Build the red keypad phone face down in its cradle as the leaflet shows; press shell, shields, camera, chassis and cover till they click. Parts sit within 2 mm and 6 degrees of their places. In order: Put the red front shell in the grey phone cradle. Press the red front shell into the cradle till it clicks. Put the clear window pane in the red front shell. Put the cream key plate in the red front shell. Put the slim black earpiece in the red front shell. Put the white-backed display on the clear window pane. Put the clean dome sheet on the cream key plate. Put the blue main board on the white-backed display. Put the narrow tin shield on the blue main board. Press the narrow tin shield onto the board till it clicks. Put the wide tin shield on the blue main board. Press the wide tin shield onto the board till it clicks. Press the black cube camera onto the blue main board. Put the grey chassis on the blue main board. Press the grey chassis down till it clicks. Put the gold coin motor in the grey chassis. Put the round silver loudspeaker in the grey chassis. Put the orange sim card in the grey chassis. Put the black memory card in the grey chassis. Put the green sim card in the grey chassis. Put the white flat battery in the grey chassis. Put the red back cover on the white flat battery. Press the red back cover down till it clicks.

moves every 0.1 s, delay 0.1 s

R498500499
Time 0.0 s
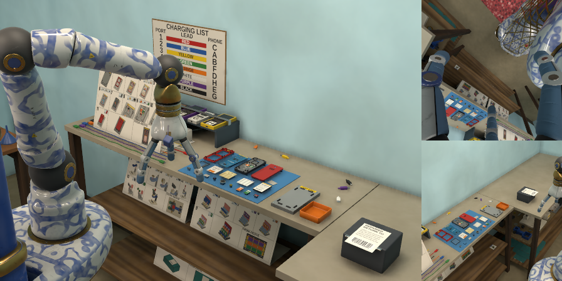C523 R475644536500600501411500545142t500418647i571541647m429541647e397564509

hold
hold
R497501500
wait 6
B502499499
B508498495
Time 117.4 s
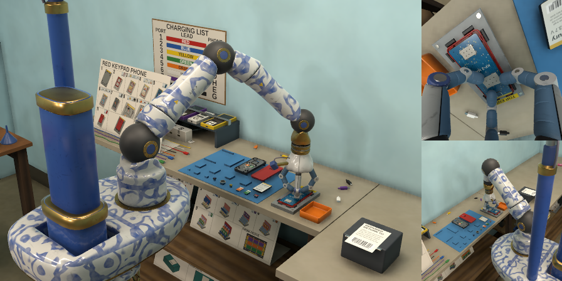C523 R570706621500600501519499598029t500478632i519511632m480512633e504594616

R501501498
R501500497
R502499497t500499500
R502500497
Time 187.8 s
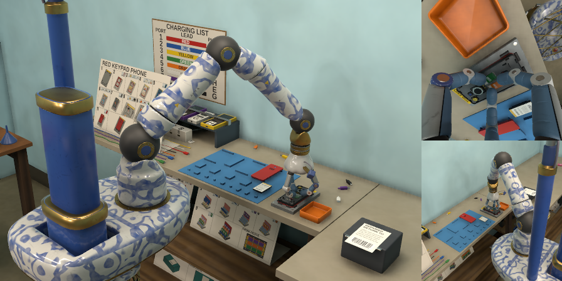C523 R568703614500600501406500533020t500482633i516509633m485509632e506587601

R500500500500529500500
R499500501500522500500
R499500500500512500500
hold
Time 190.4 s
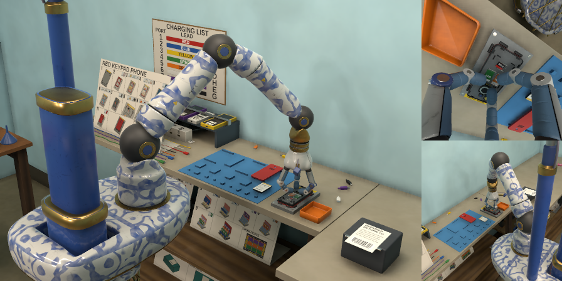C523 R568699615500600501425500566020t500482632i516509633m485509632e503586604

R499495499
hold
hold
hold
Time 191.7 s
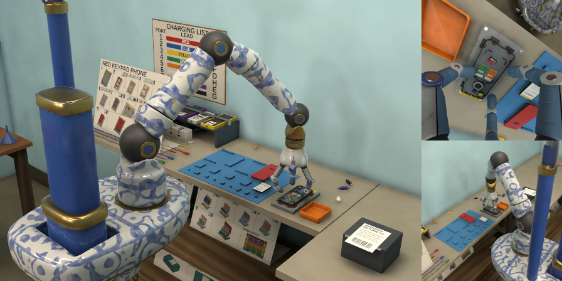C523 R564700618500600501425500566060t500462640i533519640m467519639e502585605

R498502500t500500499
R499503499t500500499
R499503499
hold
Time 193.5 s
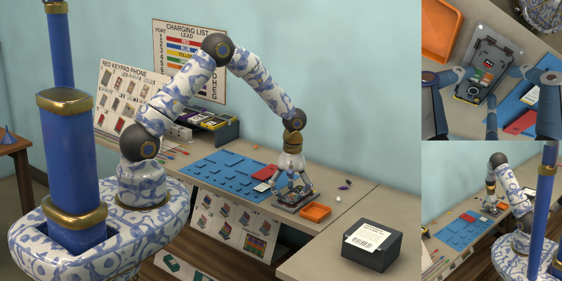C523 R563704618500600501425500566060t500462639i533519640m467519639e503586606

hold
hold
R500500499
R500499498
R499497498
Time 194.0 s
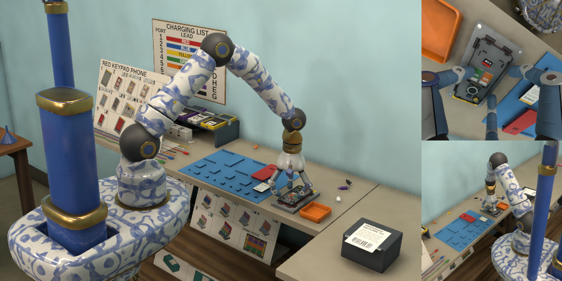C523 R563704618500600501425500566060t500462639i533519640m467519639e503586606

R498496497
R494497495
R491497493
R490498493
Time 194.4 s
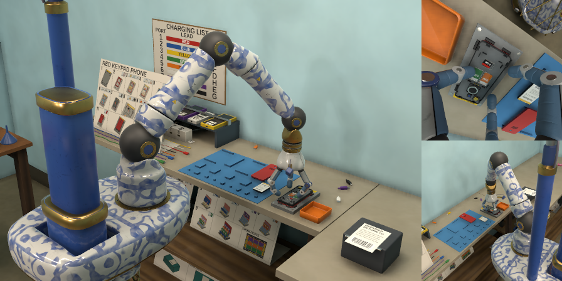C523 R561703617500600501425499566060t500462639i533519640m467519639e501584604

R490500493
hold
R498500498
hold
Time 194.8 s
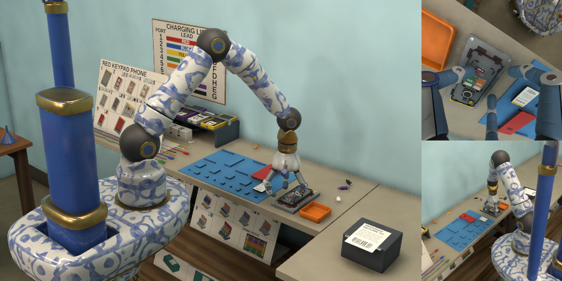C523 R559702615500600501425500566060t500462639i533519640m467519639e500583603

hold
R499502500
R499504499
R499504499
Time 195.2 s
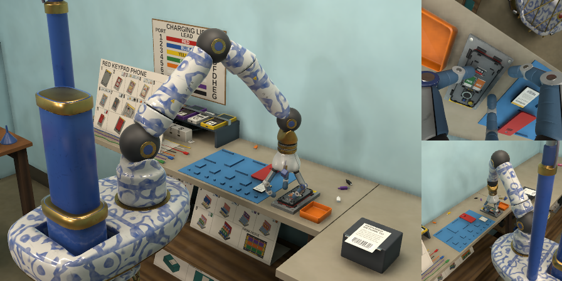C523 R558703615500600501425500566060t500462639i533519640m467519639e500583604

R499503499
hold
hold
hold
R498500500
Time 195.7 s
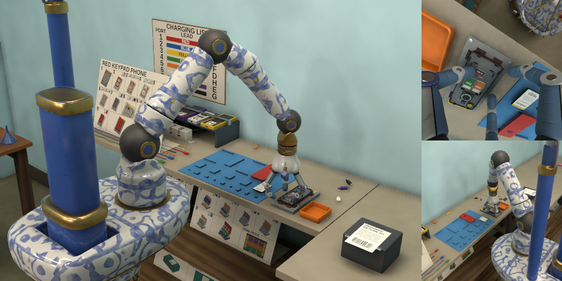C523 R558704615500600501425500566060t500462639i533519640m467519639e501583604

hold
R497500501
R497500501
R497499501
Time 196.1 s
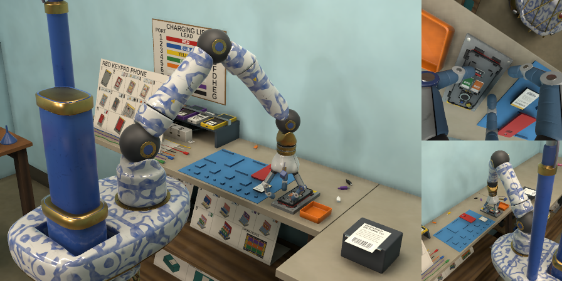C523 R558704615500600501425500566060t500462639i533519640m467519639e500583604

R498499501
R499500500
hold
R500500498
R500499498
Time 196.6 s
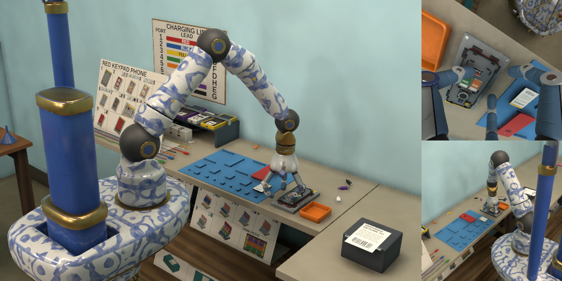C523 R557704616500600501425500566060t500462639i533519640m467519639e500583604

R500496498
R500493499
R500493499
R500494499
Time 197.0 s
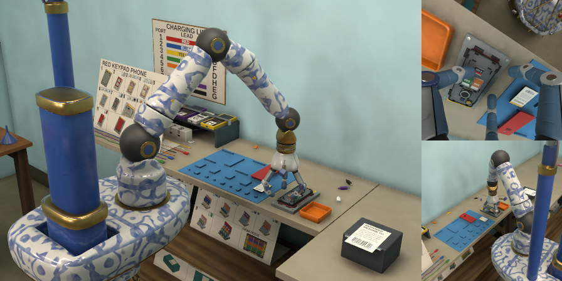C523 R558702615500600501425500566060t500462639i533519640m467519639e499582603

R499496499
R499498499
hold
hold
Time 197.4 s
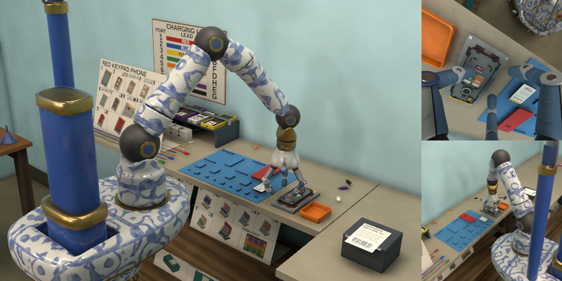C523 R558700615500600501425500566060t500462639i533519640m467519639e498581603

R495500503500496500500t500502499i498499497m503498497
R489499510500491500500t500505494i496498494m505497494
R478499523500481500500t500505495
R469500533500471500500t500504498i498499500m502499500e487497512
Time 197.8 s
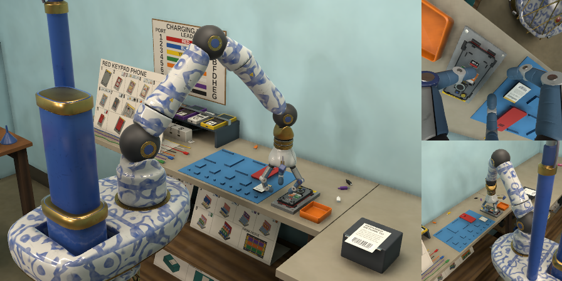C523 R553700620500600501415500553051t500466635i529517635m472516634e496580604

R469501534500471500500t500506500i491495497m508495497e488498513
R474502528500476500500t500499500i499500499m500500499e493500511
R484502516501485501500t500501500i497498498m502499498e498502508
R493502505t500498499i504502500m496502500e503504505
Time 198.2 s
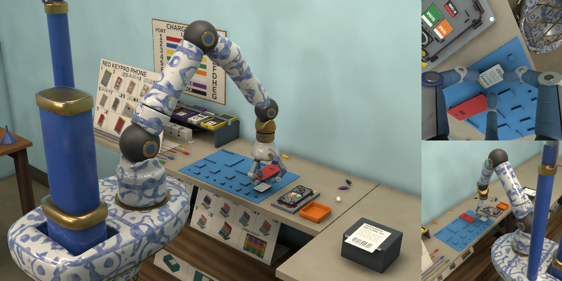C523 R542701632500600501402500520045t500468635i525515633m474515633e491578607

R498502500500499500500e504505504
Rt500499499
hold
hold
R500504499
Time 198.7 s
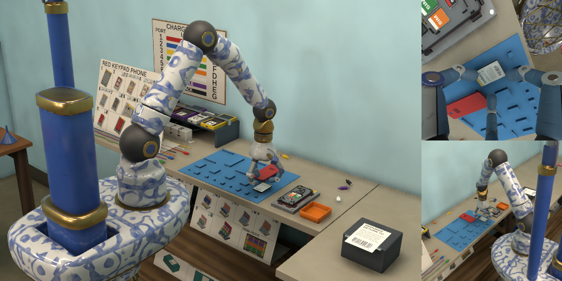C523 R541701632500600501402500519049t500468634i528516633m472516633e491578607

R500509500
R499512500
R499512499
R499510499
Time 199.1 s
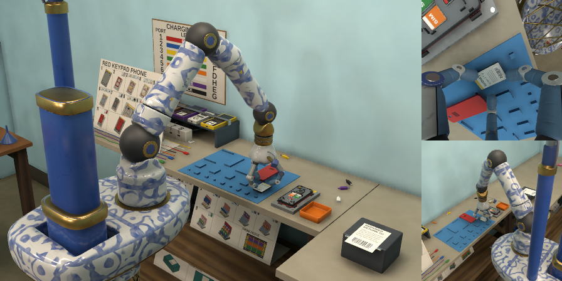C523 R541705633500600501402500519049t500468634i528516633m472516633e493580609

R499508499
R499506499
R499503499
hold
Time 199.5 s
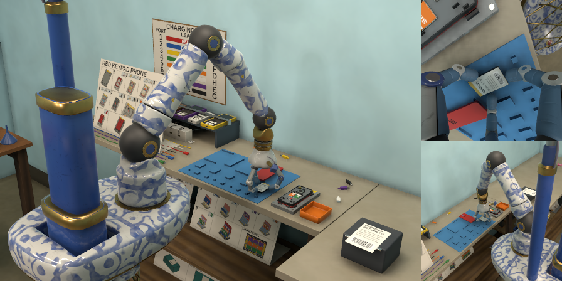C523 R541709633500600501402500519049t500468634i528516633m472516633e495582609

hold
Rt500503499i498499499m502499499
Rt500505499i496498499m504498499
hold
Ri495497500m504498500
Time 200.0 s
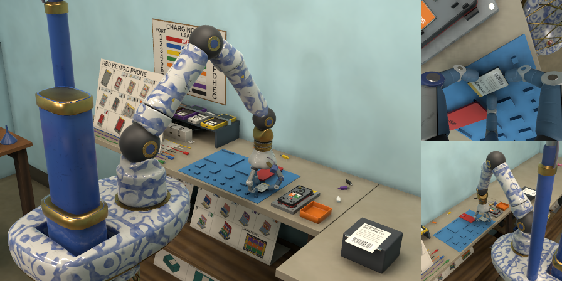C523 R541709633500600501402500519043t500471633i526515633m474515632e495582609

Rt500497500i499499499m501499499
Rt500499499i497498498m504497498
Rt500501499i497498498
Rt500502498i496498498m504497498
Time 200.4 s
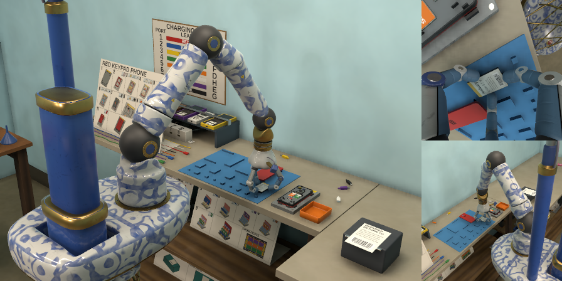C523 R541709633500600501402500519041t500469633i523513632m476514632e495582609

Rt500503498i497498499
hold
hold
R500496500
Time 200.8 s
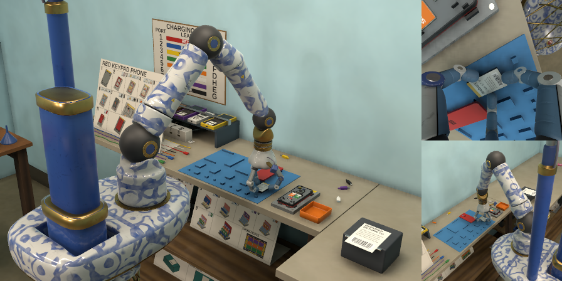C523 R541709633500600501402500519040t500469632i522513631m476514632e495582609

R500491499
R503487495
R508485490
R520487481
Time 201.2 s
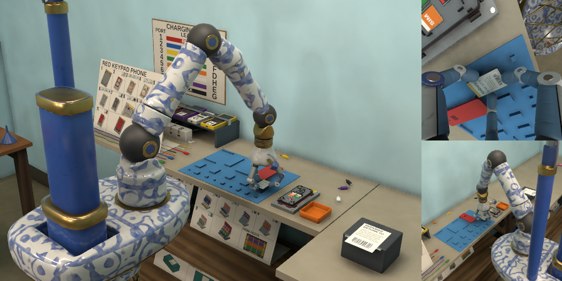C523 R543704631500600501402500519040t500469632i522513631m476514632e493579607

R530491472
R536497466
R537500465e524515491
R529503472
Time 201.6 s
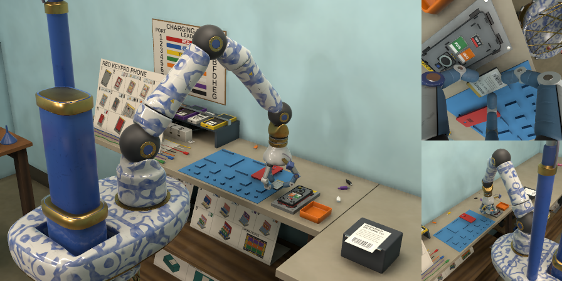C523 R557701619500600501402500519040t500469632i522512631m476514632e501582601

R519504481
R509504490
R502504496
hold
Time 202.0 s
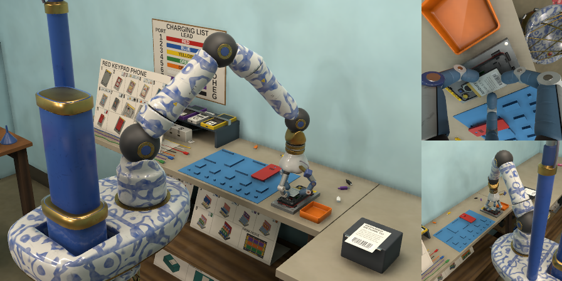C523 R564703613500600501402500519040t500469632i522512631m476514632e505585599

Rm503496498
hold
hold
R499503499
